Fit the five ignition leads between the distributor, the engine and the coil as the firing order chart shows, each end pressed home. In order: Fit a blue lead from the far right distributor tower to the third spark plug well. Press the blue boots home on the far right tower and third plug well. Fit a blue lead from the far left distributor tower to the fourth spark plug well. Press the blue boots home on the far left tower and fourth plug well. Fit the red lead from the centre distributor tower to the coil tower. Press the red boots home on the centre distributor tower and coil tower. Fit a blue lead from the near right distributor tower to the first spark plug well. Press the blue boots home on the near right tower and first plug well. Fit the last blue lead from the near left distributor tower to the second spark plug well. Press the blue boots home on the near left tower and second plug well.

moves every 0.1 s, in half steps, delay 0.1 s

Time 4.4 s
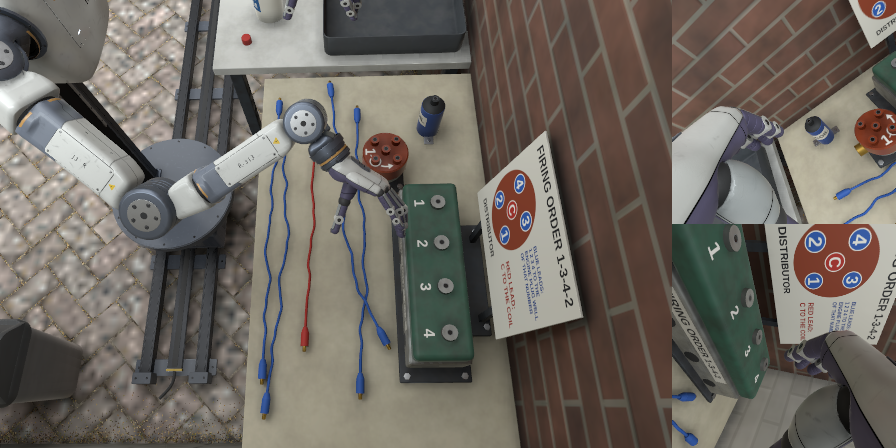C569 R505703321499564423600500499096t515488623i521606624m504606625r487607622l472604602e409695326 L485661408500600500400500500096t515512623i521394624m504394625r487393622l472396602e432643477

B500433500
B501436500
B500440500
B500449499
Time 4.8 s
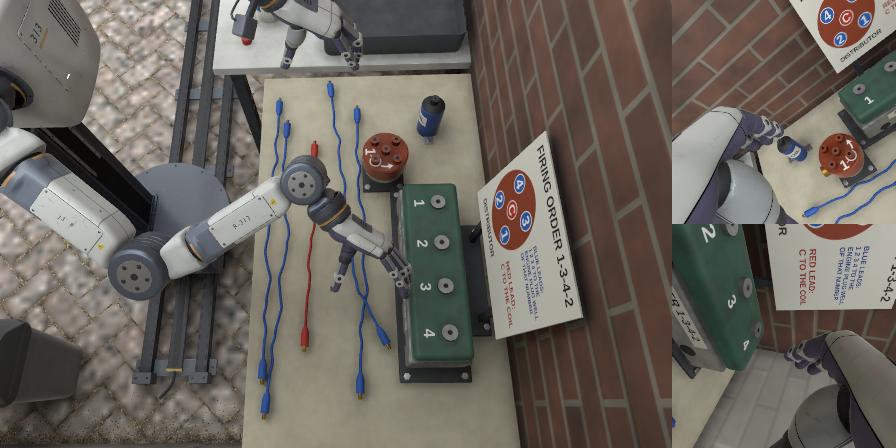C569 R505703293499564424600500499096t515488623i521606624m504606625r487607622l472604602e409695299 L486661381500600500400500500096t515512623i521394624m504394625r487393622l472396602e432643451

B501458500
B500472500
B500485500
hold
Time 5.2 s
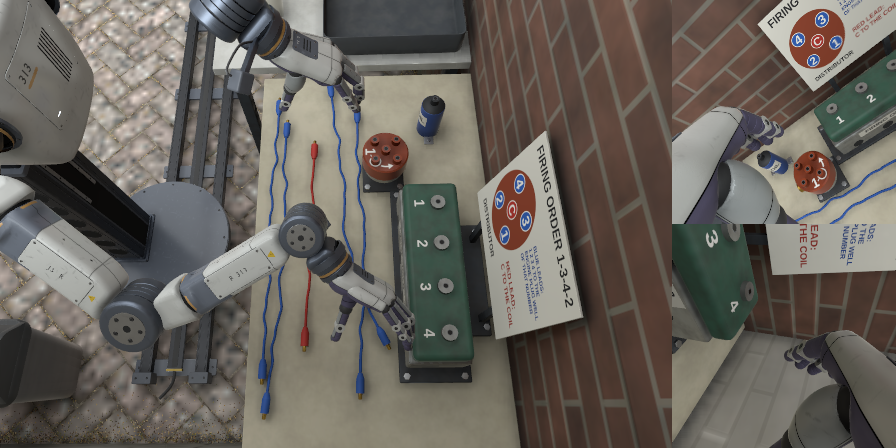C569 R506704277499565424600500499096t515488623i521606624m504606625r487607622l472604602e409695286 L486661364500600500400500500096t515512623i521394624m504394625r487393622l472396602e433643437

hold
hold
R500500500
hold
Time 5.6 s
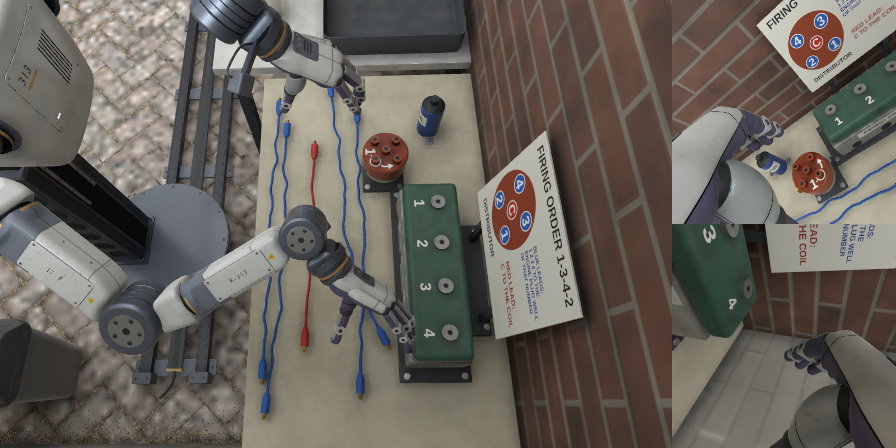C569 R506703279499564423600500499096t515488623i521606624m504606625r487607622l472604602e410695286 L486661366500600500400500500096t515512623i521394624m504394625r487393622l472396602e433643438

hold
hold
hold
hold
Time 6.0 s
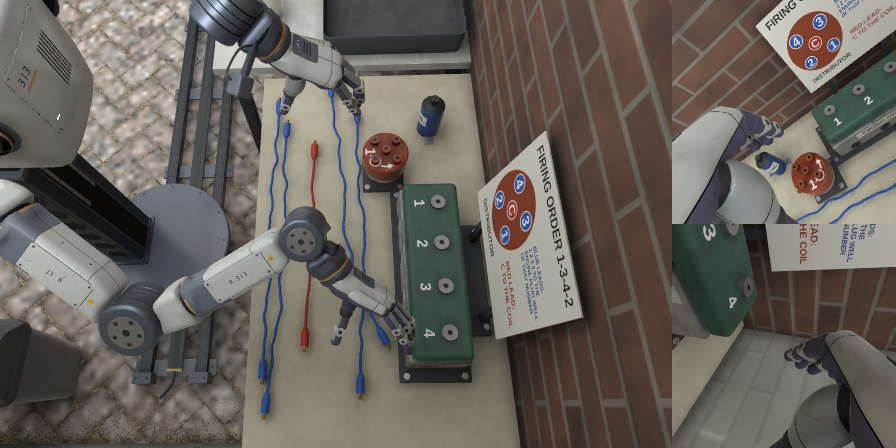C569 R506703278499564423600500499096t515488623i521606624m504606625r487607622l472604602e410695286 L486661365500600500400500500096t515512623i521394624m504394625r487393622l472396602e433643437

R500510500e500510500 L500510500e500510500
R500528500e500528500 L499528498e500528500
R500546500e500544500 L500546500e500544500
R502556499e498552501 L502556499e501552502
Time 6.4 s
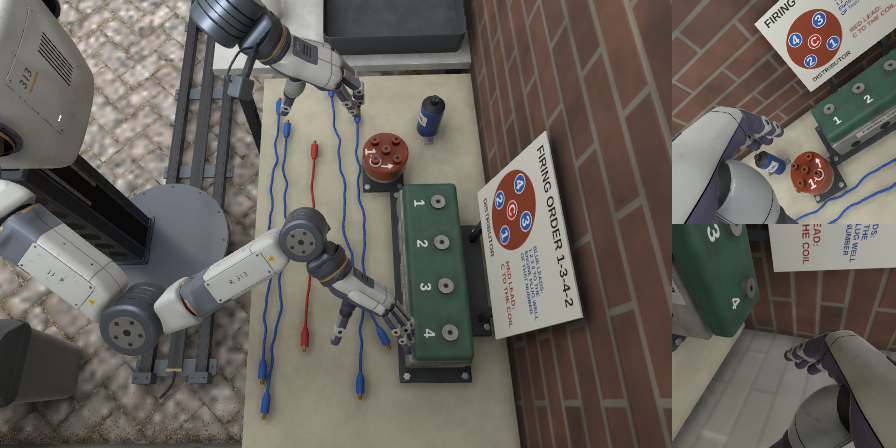C569 R506707278499564423600500499096t515488623i521606624m504606625r487607622l472604602e409699286 L486665365500600500400500500096t515512623i521394624m504394625r487393622l472396602e433648438

R502556499e498550501 L503556501e501552502
R500550500e498546501 L500550500e500548500
R498544501e500544500 L498544501e500544500
R500534500e502540499 L500534500e499538498
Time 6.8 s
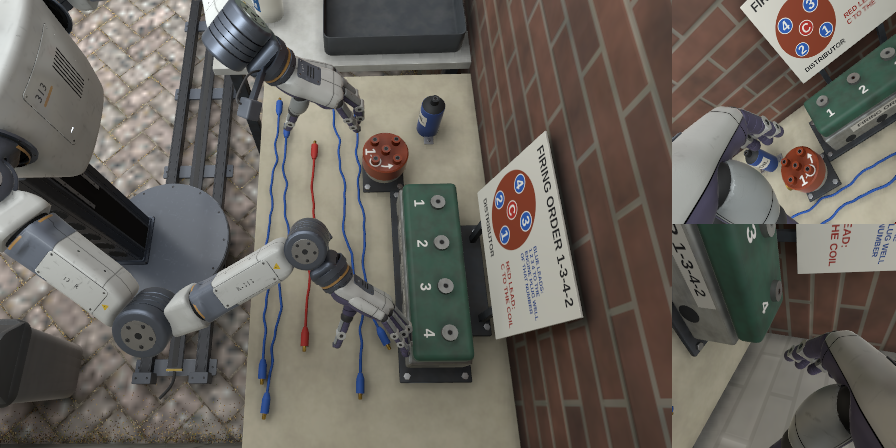C569 R506718278499564423600500499096t515488623i521606624m504606625r487607622l472604602e409709286 L486676365500600500400500500096t515512623i521394624m504394625r487393622l472396602e433658438

R500524500e504532498 L500522500e498528496
hold
hold
hold
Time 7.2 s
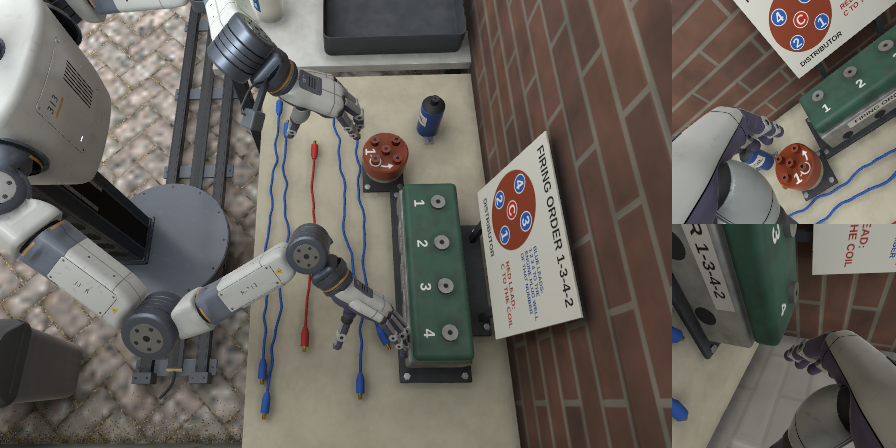C569 R506722278499564423600500499096t515488623i521606624m504606625r487607622l472604602e410713286 L486680365500600500400500500096t515512623i521394624m504394625r487393622l472396602e433662437

hold
hold
hold
Li499500500m500507500r500502500
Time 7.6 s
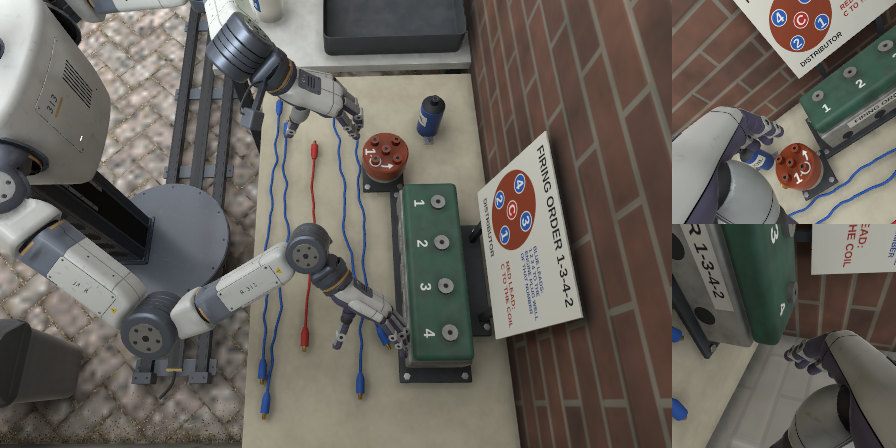C569 R506722278499564423600500499096t515488623i521606624m504606625r487607622l472604602e410713286 L486680365500600500400500500096t515512623i521394624m504394625r487393622l472396602e433662437

Li497500500m500533494r500520501l501508504
Li495500500m501555473r501552487l503537506
R500500500 Li495500500m502551457r502562457l507561486
Lm502528461r502542447l506554460
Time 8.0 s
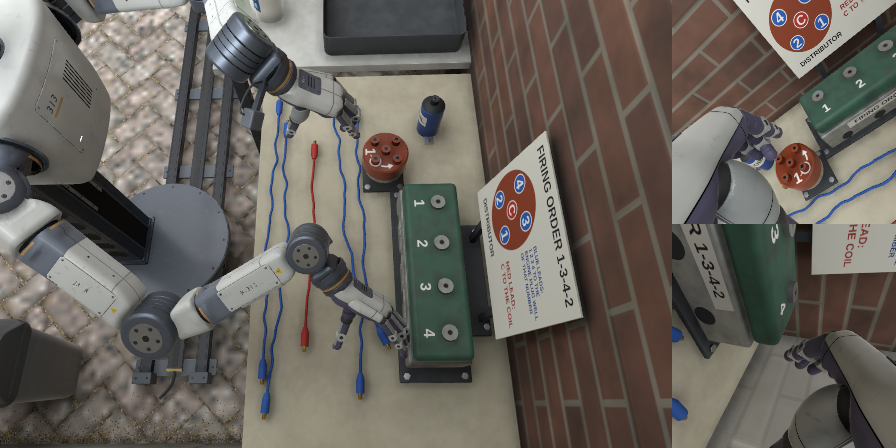C569 R506722278499564423600500499096t515488623i521606624m504606625r487607622l472604602e410713286 L486680365500600500400500500079t515512623i517395624m505440609r488432617l474420609e433662437

Lr502514461l505527456
Lm501503491r501502487l501504474
Lm500501494r500500498l500500491
Lr500500498
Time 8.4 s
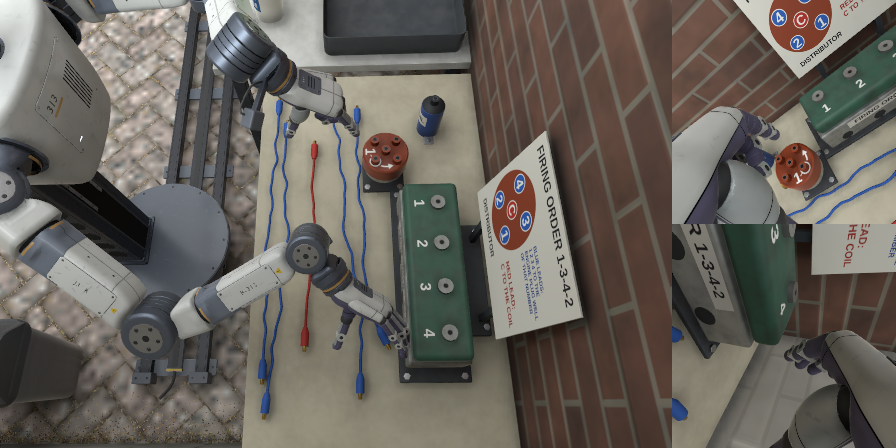C569 R506722278499564423600500499096t515488623i521606624m504606625r487607622l472604602e410713286 L486680365500600500400500500071t515512623i515395624m506457578r490460570l479461564e433662437

Lr500499497l500500498
Lr500500498l500500498
Ri499500500m500490500r500497501 Lr500500498
Ri497500500m500466493r500476499l501488505 Ll500500498
Ri495500500m501445471r501442481l505457504
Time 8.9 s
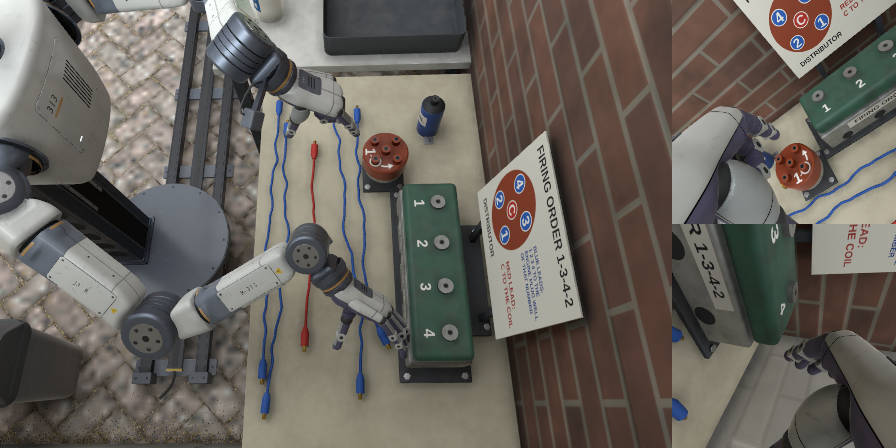C569 R506722278499564423600500499096t515488623i521606624m504600625r487605622l472604602e410713286 L486680365500600500400500500071t515512623i515395624m506457574r490460567l479462561e433662437

Ri495500500m502451457r502440455l507437480
Rm502473461r502462451l505450456
Rm501492480r501489467l503478458
Rm501497492r501499488
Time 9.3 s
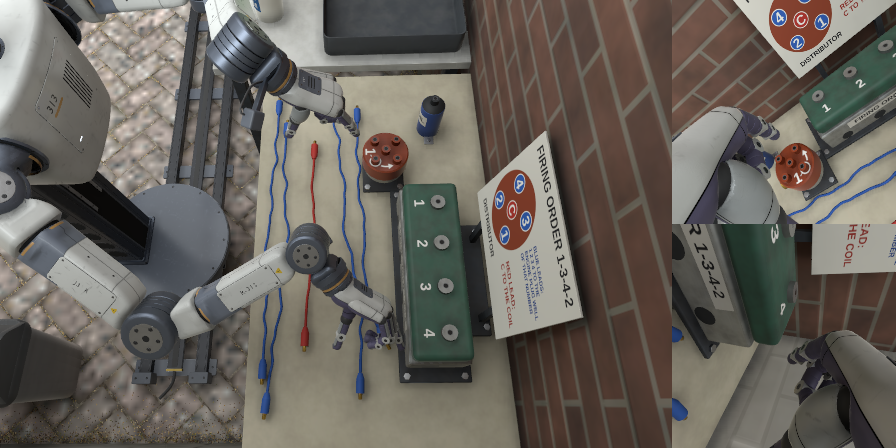C569 R506722278499564423600500499072t515488623i515605624m506544581r489540576l478538575e410713286 L486680365500600500400500500071t515512623i515395624m506457574r490460566l478462560e433662437

Rm500500495
Rm500500496r501500498l501500498
Rr500500498l500500498
Rr500500498l500500498
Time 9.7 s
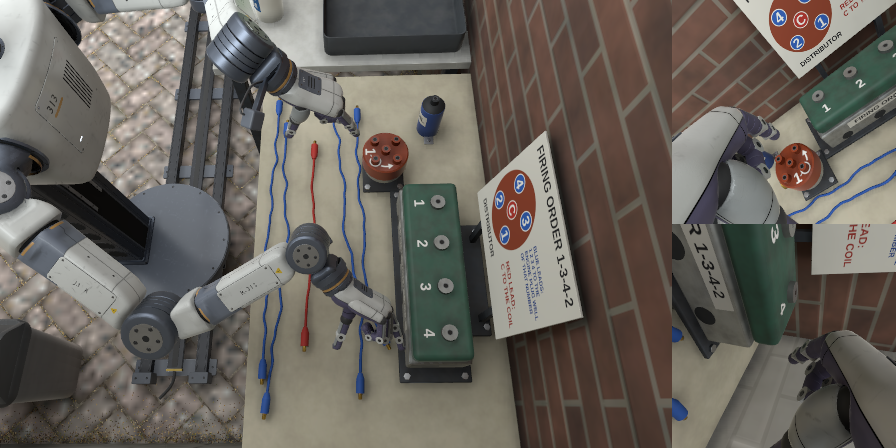C569 R506722278499564423600500499072t515488623i515605624m506543575r490540568l479538562e410713286 L486680365500600500400500500071t515512623i515395624m506457574r490460566l478462560e433662437

Rr500500498l500500498
hold
hold
Rr500501499l500501499
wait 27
R498500496t500505502i500490502 L504502514502500499500t500495502i500510502
R498502490t500512502i500483502 L508502529504500500500t500488502i500517502
R496504484t500511501i500484501 L514506550509500501500t500489501i500516501
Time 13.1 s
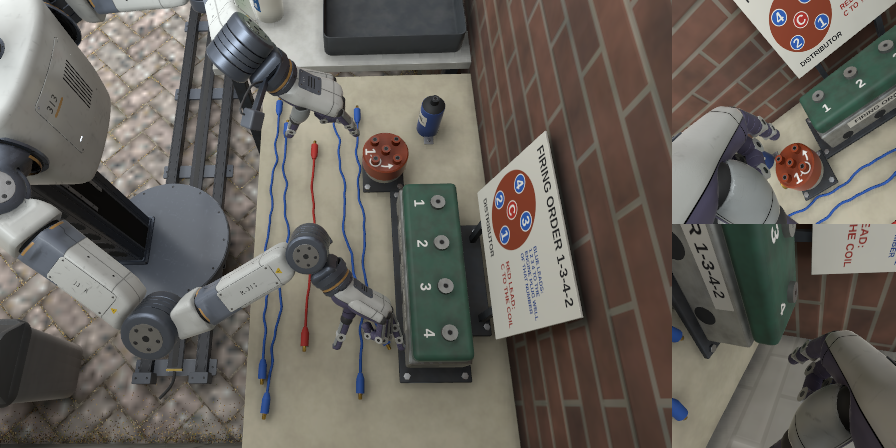C569 R506722277499564423600500499066t515490624i515600625m506543575r490540566l479539560e409713285 L486680367500600501400500500066t515510624i515400625m506457574r490460566l478462560e433662439

R496508480t500512500i500489500 L519512566513500501500t500488500i500511500
R494514476t500509500i500489500 L525524581520500500500t500491500i500511500
R493520473t500511500i500488500 L528534592526500500500t500489500i500512500
R493524473t500511500i500489500 L530546598530500500500t500489500i500511500
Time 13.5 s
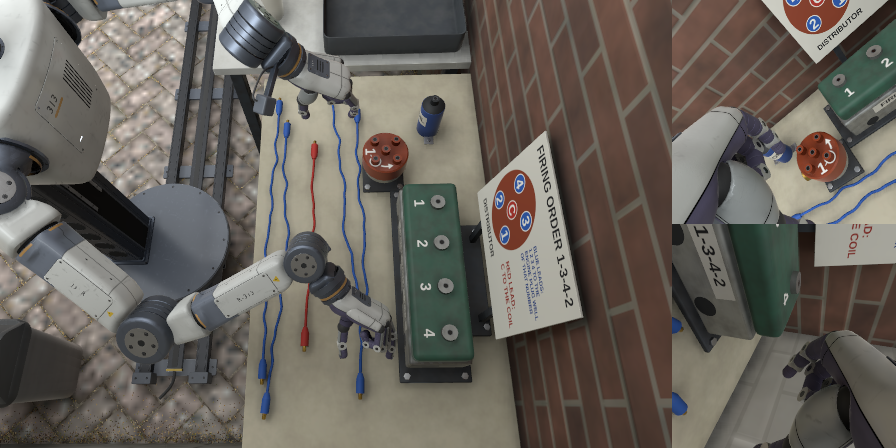C569 R505724273499564423600500499043t515505625i515582626m506543575r490540566l479539560e407714283 L490683381500599512400500500042t515495625i515418626m506457574r490460566l478462560e433664448

R494528474t500510500i500495500 L528560599535500501500t500490500i500505500e498512548
R495532478t500510500i500496500 L528572592539500499500t500490500i500504500e498514542
R495534478t500502499i500494499 L527582591541500500500t500498499i500506499
R497536482t501521495i503474493m500500497r500500498l500500498 L525590581541500500500t501479495i503526493m500500498r500500498l501499498
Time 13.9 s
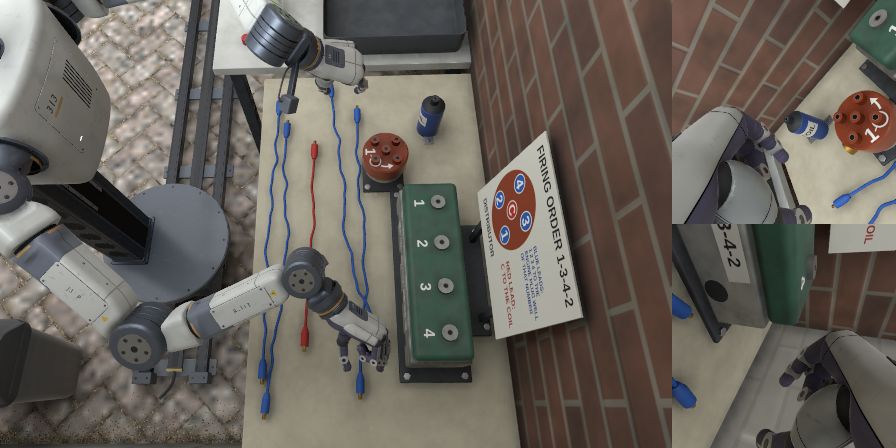C569 R503730268499564423600500498026t515517625i515574626m506543575r490540566l479539560e403715281 L496696402500593536400500500026t515483625i515426626m506457574r490460566l478462560e433667457

R498538484t500503499i500496499m500500499r499500500l500499500 L523598575541500500500t500497499i500504499m500499500r500499500l500499499
R499538487t501521495i502484495m500500498r500500498l500500499 L521602565539500499500t501479495i502516495m500499498r500500499l500499498
R497538488t499493502i498514503m500500502r500500501l500500501 L517610558537500500500t499507502i498486503m500500501r500500501l500500501e499544503
R498540490 L516616550534500499500m500500501e500546494
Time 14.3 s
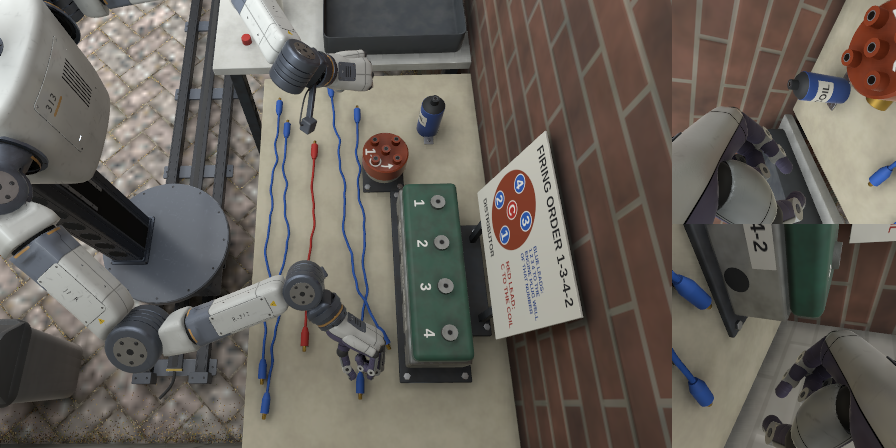C569 R503737265499564423600500498004t516532622i517557622m506543573r490540565l478539559e401718280 L501715418500579561400500500003t516468622i517442622m506456573r490460565l478460558e433676459

R499540492 L512616540530500498500e500550485
R500534494 L508608529523500499500
R499528498 L506592519515500500500
R497524499 L502572510509502501500
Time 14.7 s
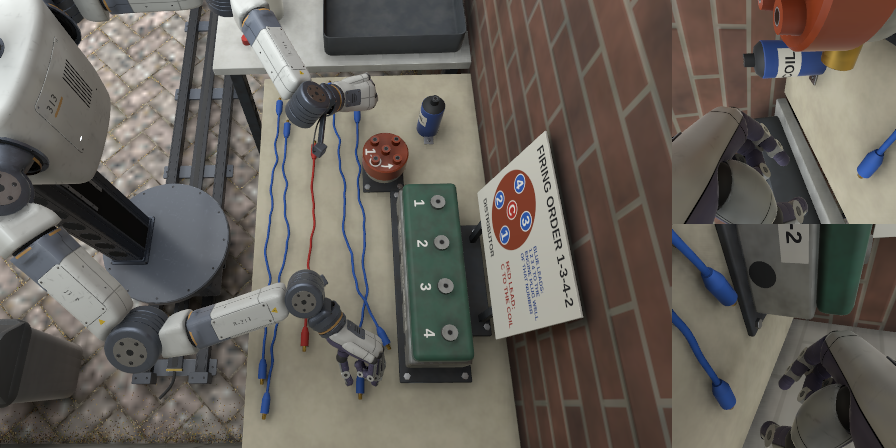C569 R503745263499564423600500498021t515521624i515572625m506543575r490540566l478539560e400720281 L503738426500566575400500499021t515479624i515428625m506456574r490460566l479461560e432686456

R498518501 L502554504
R500512500 L501536502
L501524502
R500502500
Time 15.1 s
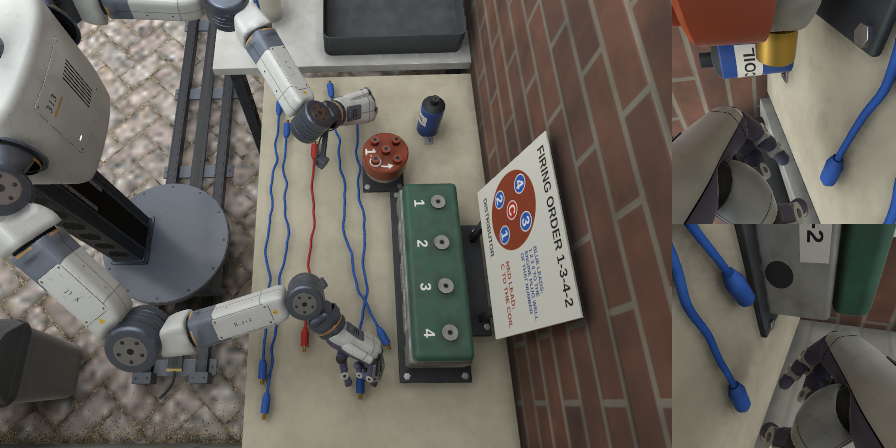C569 R502748263499564423600500498022t514521624i515572625m506543575r490540566l478539560e399721281 L503748427500564577400500500022t515479624i515428625m506456574r490460566l479461560e432691454

hold
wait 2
L500500500
R499504498 L499504498
R498512496 L497512499
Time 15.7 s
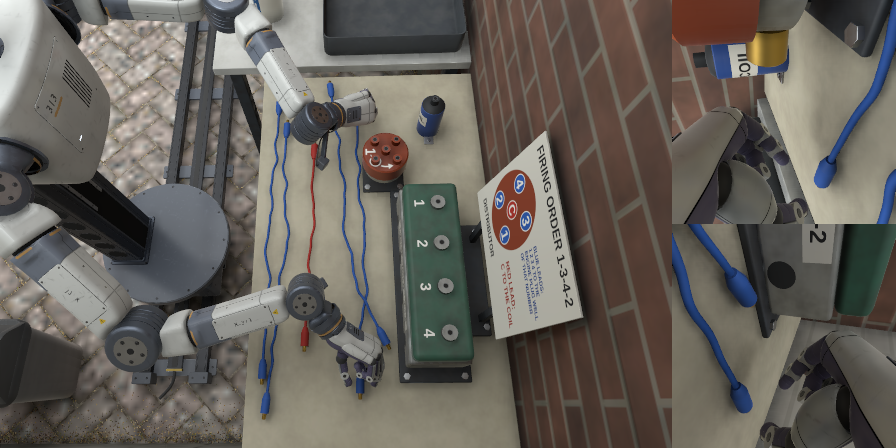C569 R502749263499564423600500499022t514521624i515572625m506543575r490540566l478539560e399721281 L503749427500564577400500500022t515479624i515428625m506456574r490460566l479461560e432692454

R498522496 L497522497
R499532498501502502500 L497530499500498500500
R497536499 L499532498e499510487
R499534498 L500532500
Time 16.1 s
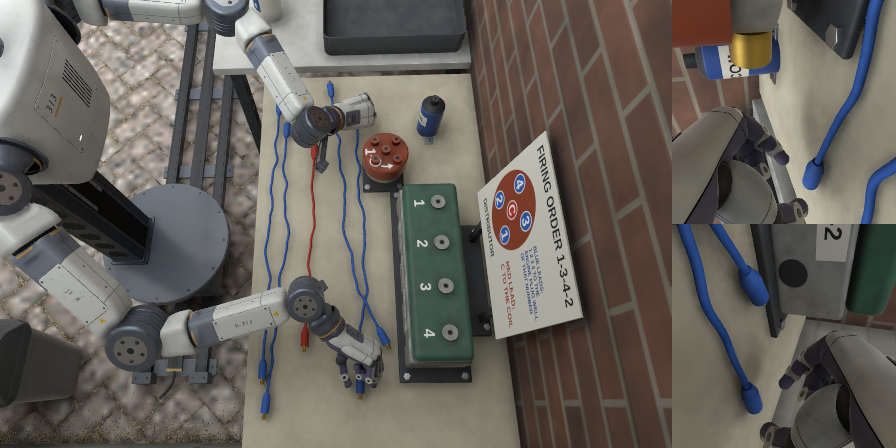C569 R502753263498564424600501498022t514521624i515572625m506543575r490540566l478539560e399723282 L503753427500564577400500500022t515479624i515428625m506456574r490460566l479461560e431694452

R500528500 L500524500
R500518500 L500518500
R501510502 L500510500
R500504500
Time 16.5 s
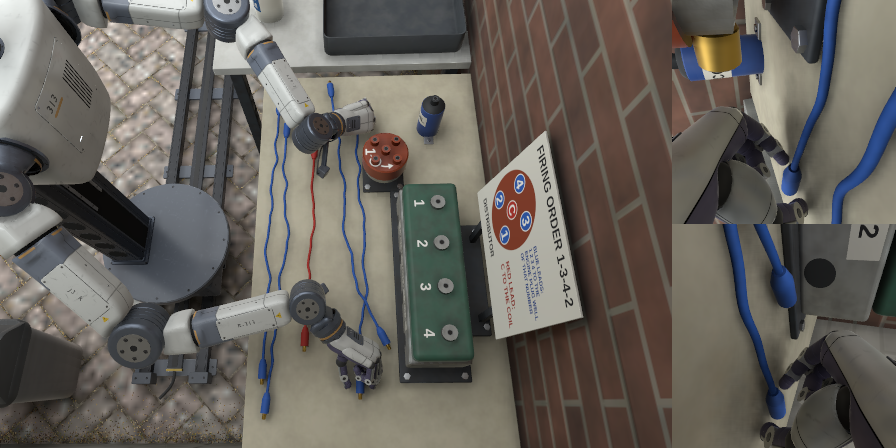C569 R502758262498564424600501498022t514521624i515572625m506543575r490540566l478539560e398724283 L503758427499564577400500499022t514479624i515429625m506456574r490460566l479461560e431696451

L500504500
R500502500 L500504500t501500500
Rt501500500
Li501499501
Lt502500501
hold
Lt502500500
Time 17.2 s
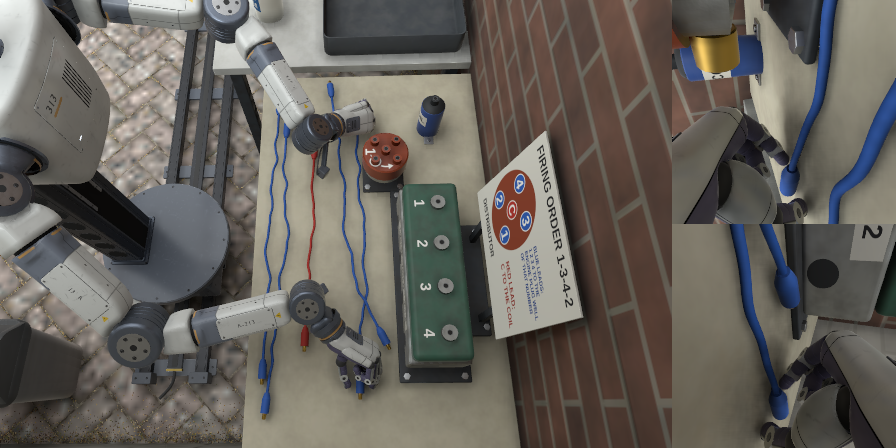C569 R502759263498564424600501498021t514521624i515572625m506543575r490540566l478539560e398724283 L503758427500564577400500499021t514479624i515428626m506456574r490460566l479461560e431696451

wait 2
Rt502500500 L500500500t502500500i500498500
R502498499t501505500i500496500 L500496500t502495500i500506500
Lt501495500
Ri500496500 Lt500495500
Rt500504500i500496500 Lt499496500i500507500
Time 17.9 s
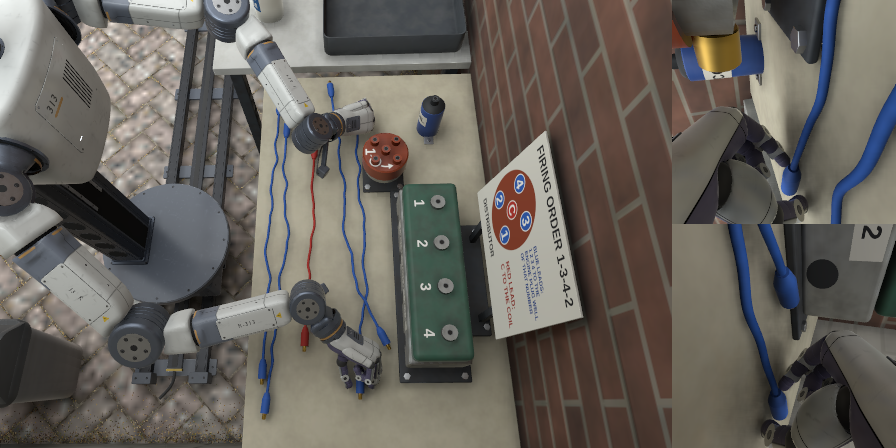C569 R502758262498564424600501498016t515525624i515569625m506543574r490540566l478539560e398724283 L503757427499564577400500499015t516475624i515433626m506456574r490460566l479461560e431696451

Ri500496500 Lt499496500i500506500
Rt500503500i500496500 Lt499496500i500507500
Rt500503500i500496500 Lt500496500i501507500
Rt500504500i500496500 Lt500496500i501507500
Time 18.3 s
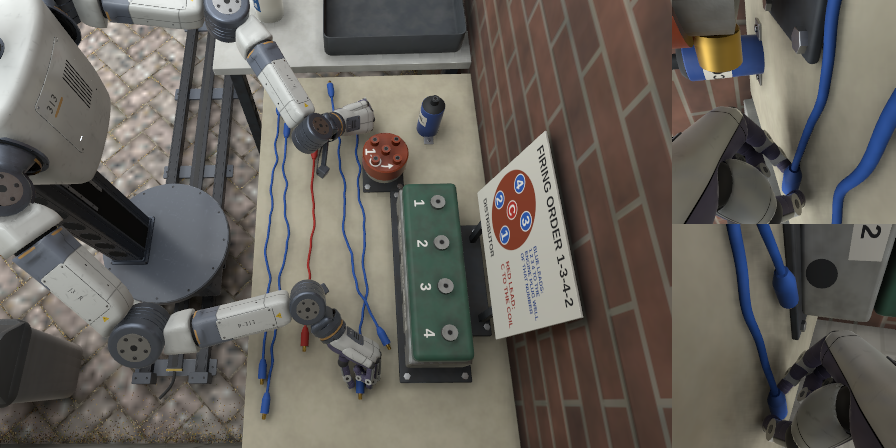C569 R502758262498564424600501498010t515529624i515564625m506543574r490540566l478539560e398724283 L503757427499564577400500499007t515470624i515440626m506456574r490460566l479461560e431696451

Ri500496500 Lt500495499i501507498
Rt500504500i501496500 Lt502485495i503517493m500500497r500500498l500500498
Rt500501500i500499500 Lt503474490i505525487r500500497l501500497
Rt501510497i502489497m500500498r500500499l501500499 Lt503471488i505526486m500500497
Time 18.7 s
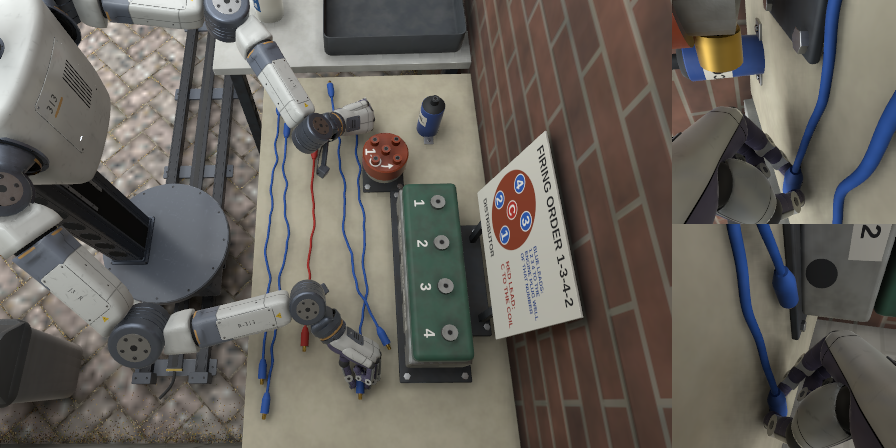C569 R502758262498564424600501498006t515531624i516561626m506543574r490540566l478539560e398724283 L503757427499564577400500499005t515470624i516443626m506456573r490460565l478461559e431696451

Rt502520493i503480492m500500497r500500497l501500497 Lt503471488i505527487m500500497r500500497l501499497
Rt503527489i505474488m500500497 Lm500500497r500500497
R501498502m500500497r500500497l501500497 L500498500m500500497l500500498
R500486504t503527489i505474488m500500497r500500497l501500498 L500486496497500499500t504473489m500500497r500500497l500500498
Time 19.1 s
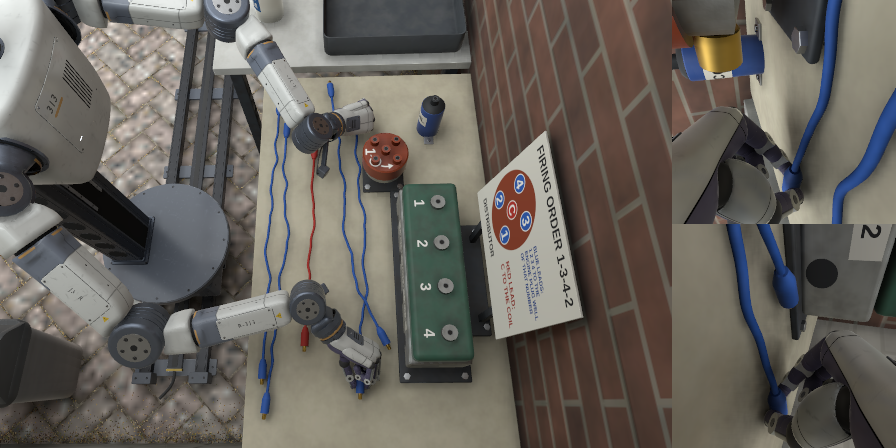C569 R502758262498564424600501498003t515533624i516559625m506543572r490540563l479539557e398724283 L503757427499564577400500499004t515468624i516442626m506456569r490460561l479460555e431696452

R500468511502500499500m500500497r500500497l500500498 L501470491
R502446514510504494500m500500497r500500497l500500498 L501450487487494495500i505529486m500500497r500499497l500499498
R502430516521510489500 L500438485478490490500
R503418518532516482500m500500497r500501497l500501498 L500428485468484485500m500500497l500499498
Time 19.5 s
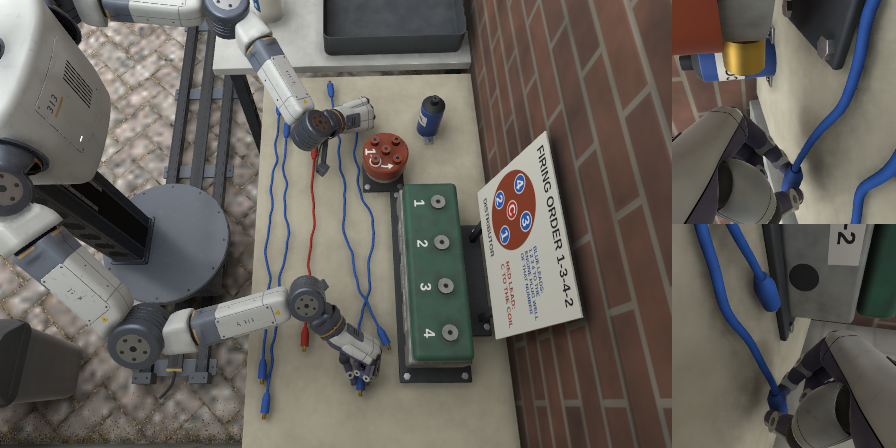C569 R502751265498568427600498496003t515533624i516559625m506544568r491540560l479539554e399722282 L503750424499569573400502497004t514468624i516442626m506456566r490459558l479459553e432692454

R505418522537518480500e514480498 L499428483463482483500r499499499
R507422523541520479500m500500497l500501498 L501430482459480480500
R508424520543522478500m500500497r499501498 L500434480457480479500e498476531
R508430520545522479500 L500438480457480479500m500499499r500499499l500499499
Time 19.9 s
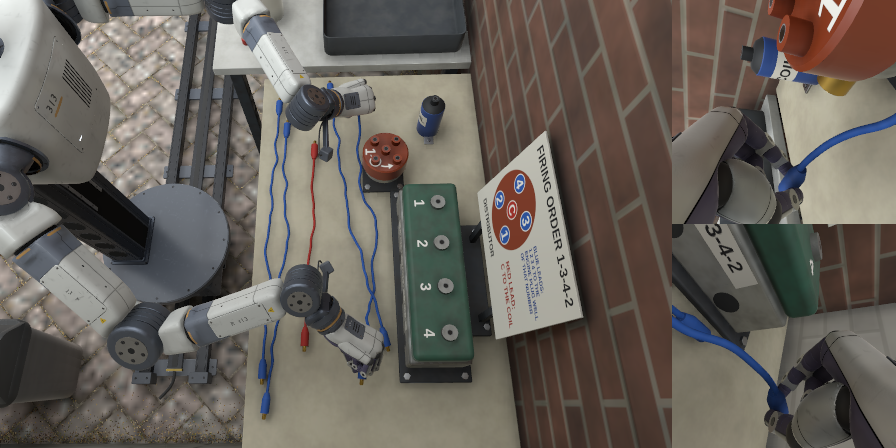C569 R503735270501585447597487481003t515533624i516559625m507544565r491541557l479540552e403719283 L503737420502585552402513483004t514468624i516442626m506456564r490458557l478459552e432687460

R513432521543522478500 L501440482457480481500
R514438522543522478500m500501499r500502499l500501499 L500444480457478481500
R516442524543522478500 L502448480457478479500
R518446523545522477500 L503450475457480479500
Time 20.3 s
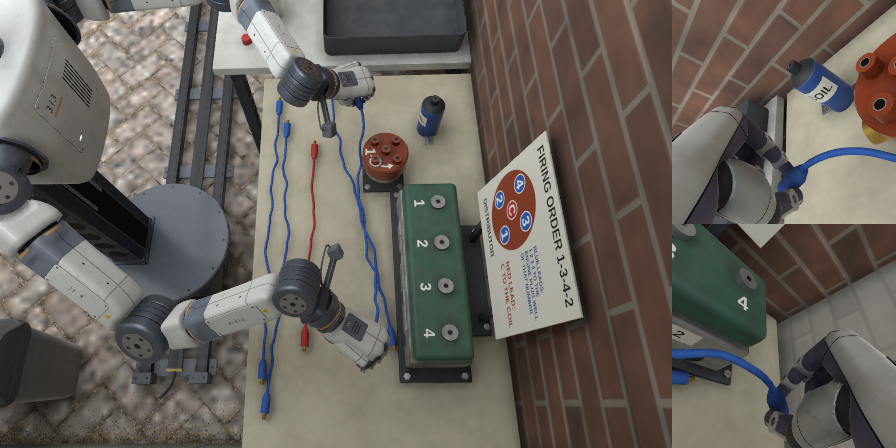C569 R506722275509596475590481461004t515533624i516559625m507544563r490542556l478541551e407717286 L503725415509597524409518463004t514468624i516442626m506455563r490458556l478458551e431686465

R523450525543522478500 L503452475455480480500
R527454528543522478500 L504456472455480480500e498504510
R533458532543522478500 L506460467457480479500e499504503
R539464536545522477500 L509462459457480479500
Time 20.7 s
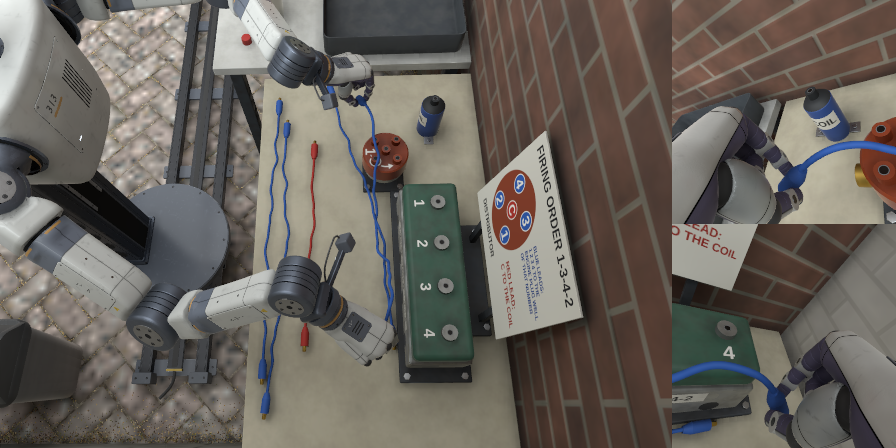C569 R512712282523597503579483442004t515533624i516559625m507545563r490543556l478541551e413715293 L505715408522597496418517445004t514468624i516442626m506455563r490458556l478458551e430687467

R544470538544520475500 L511468452457480479500t506473489r500499500
R553482543544522475500 L516478446455480480500
R560494546542522476500 L523492441457480479500
R564512545537520480500 L530510442462482481500
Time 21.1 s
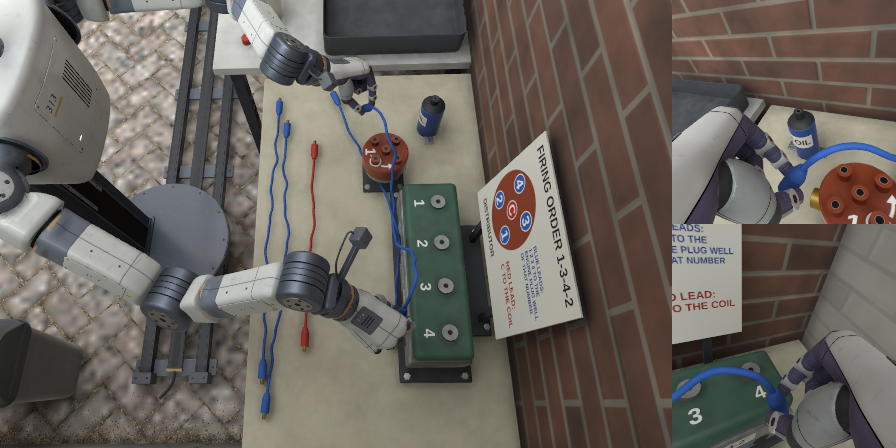C569 R522707291541587527567491426004t515533624i516559625m507545563r490543556l478541551e418714302 L508709397538588471429508430004t515468624i516442626m506455563r490457556l478458551e430691462

R561528542532516482500 L533526449468484485500
R549534534520510490500 L531534461478490490500e501524465
R538534528508504494500 L526534470489494494500e501512471
R524524516 L518528480
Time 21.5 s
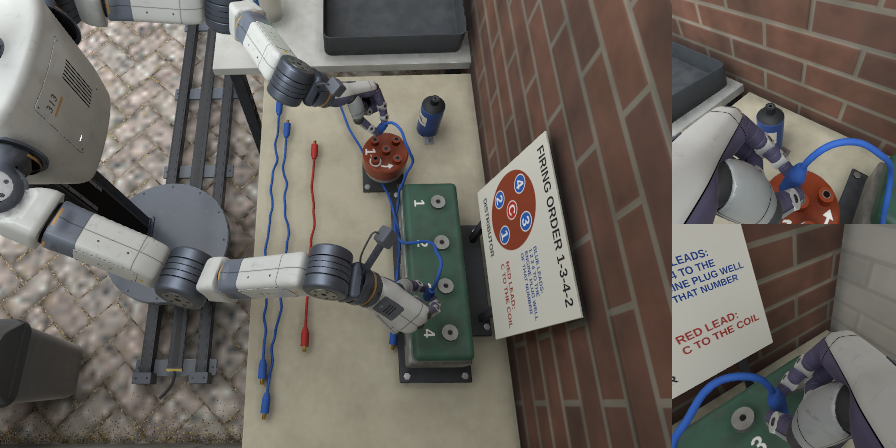C569 R534712299552577538559500419004t515533624i516559625m507545563r490543556l478541551e421714310 L515714387549577459436500423004t516468624i516442626m506455563r490457556l478458551e431696455

R514518512 L511518489
L507508495
L502502499
hold
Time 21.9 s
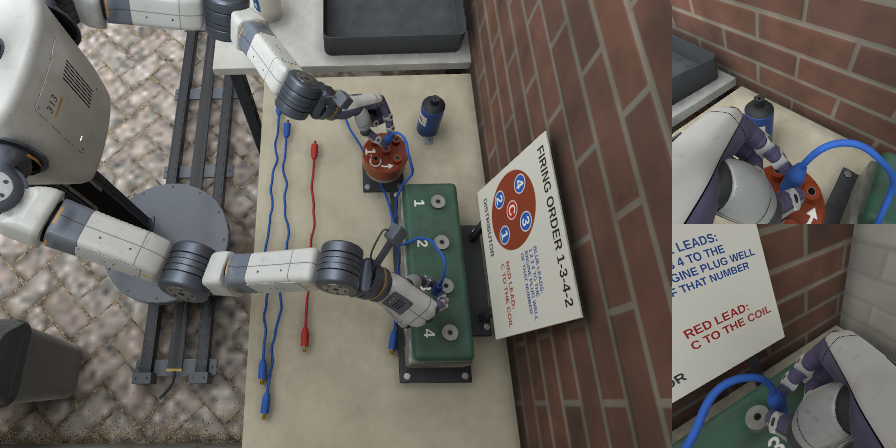C569 R537715301553576538559500419004t515533624i516559625m507545563r490543556l478541551e422714311 L517717385550576459437500423004t516468624i516442626m506455563r490457556l478458551e431697452

hold
hold
hold
Rt505527488 L500500500
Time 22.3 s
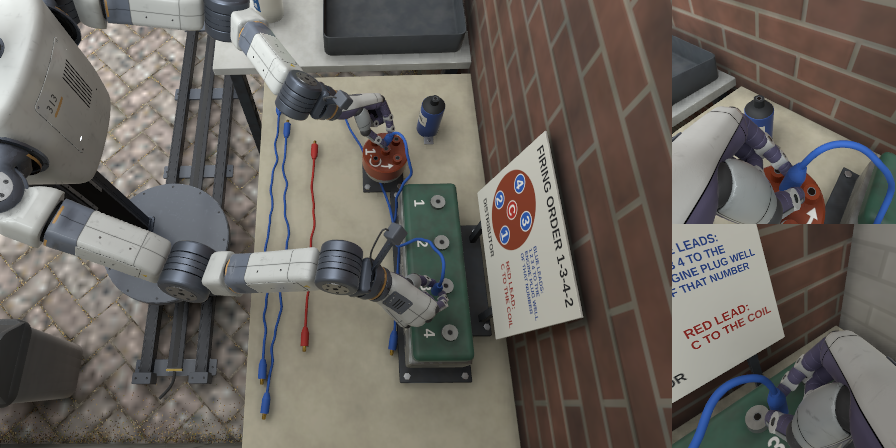C569 R537715301553576538559500419004t515533624i516559625m507545563r490543556l478541551e422714311 L517717385550576459437500423004t516468624i516442626m506455563r490457556l478458551e431697453

hold
R500498500
hold
hold
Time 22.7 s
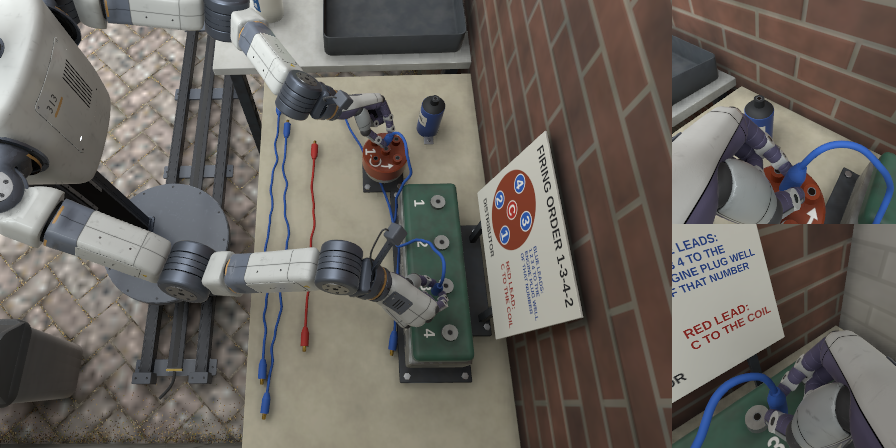C569 R537714301553576538559499419004t516534624i516560625m507545563r490543556l478541551e422714311 L517717385550576459437500423004t516468624i516442626m506455563r490457556l478458551e431697453

hold
R509502505502500499500 L507504495492500492500
R516506513504500498500 L515508489487500484500
R523510519503500497500 L522514486482500477500
R526512520503500497500 L524516484479500476500
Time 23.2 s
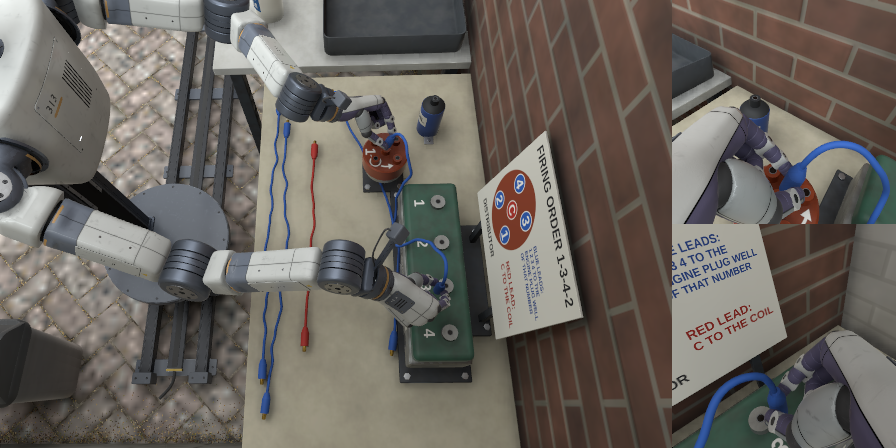C569 R539715303553575539559500419004t516534624i516560625m507545563r490543556l478541551e423713312 L519718384555570455437500423004t516468624i516442626m506455563r490457556l478458551e430700453

R520514516503500497500 L518518486483500479500
R514514512 L511516489488500486500
R507508506 L505508496494500492500
hold
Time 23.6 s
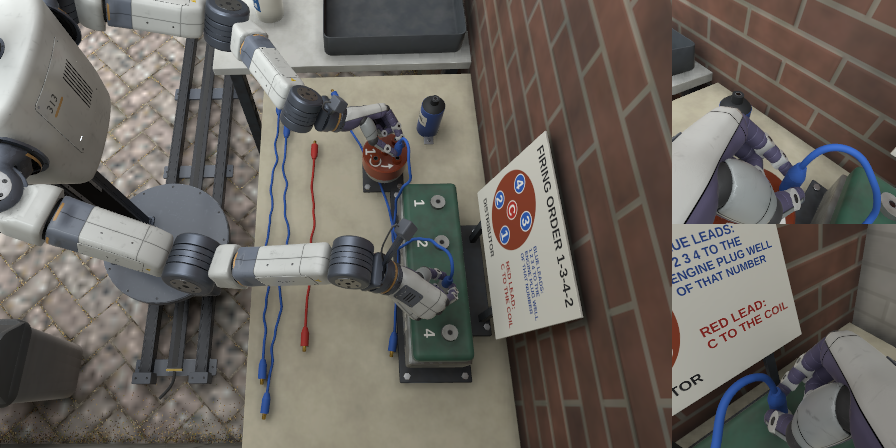C569 R543718306555574540559500419004t516534624i516560625m507545563r490543556l478541551e424712314 L523721381563557448437500423004t516468624i516442626m506455563r490457556l478458551e428705452

L500500500
hold
hold
R500502500497500499500 L500500500502500499500
R501504502493500499500 L500502500504500498500
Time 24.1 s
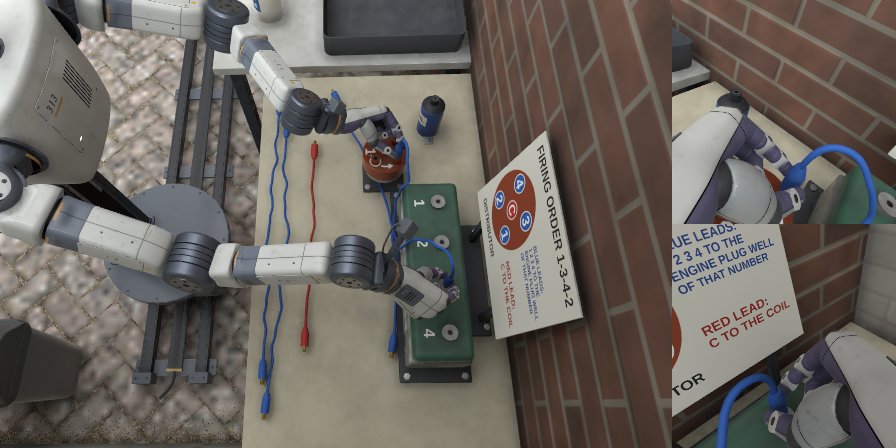C569 R543718306555574540559500419004t516534624i516560625m507545563r490543556l478541551e424712314 L523721381564557448437500423004t516468624i516442626m506455563r490457556l478458551e428705452

R499504503 Lt503472489
R499506503 L500504500
R500508500 L500506500
R500510500 L500510500
